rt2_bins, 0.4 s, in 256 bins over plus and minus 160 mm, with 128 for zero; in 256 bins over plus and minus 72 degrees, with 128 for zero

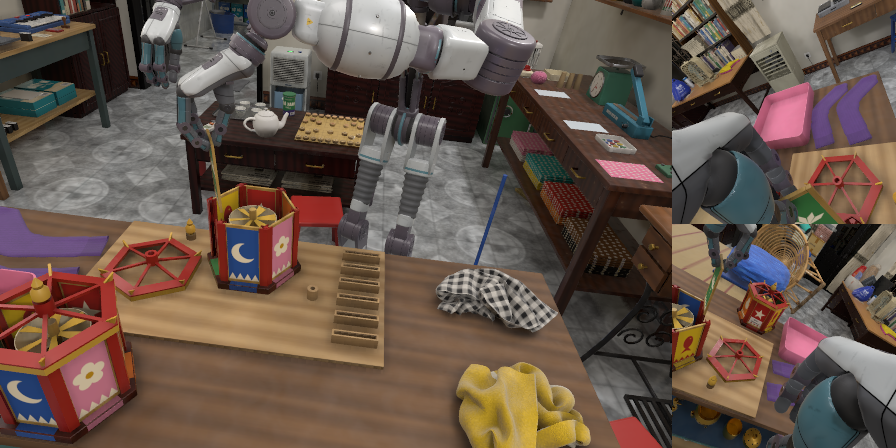R 603 -437 346, 0 0 -100, 98 18 0, 26, tips 22 35 153, 30 82 155, 6 81 154. L 825 -127 340, 0 0 -100, -77 63 0, 0, tips 21 -45 153, 30 -65 155, 6 -68 154. Camera 1465 425 694, -77 -33 -54, -44 89 8

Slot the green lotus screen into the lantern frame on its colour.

0 128 128 128 128 128 128 199 128 128 128 128 128 128 128 128 128 127 128 127 126 126 131 255 128 128 128 128 128 128 128 128 128
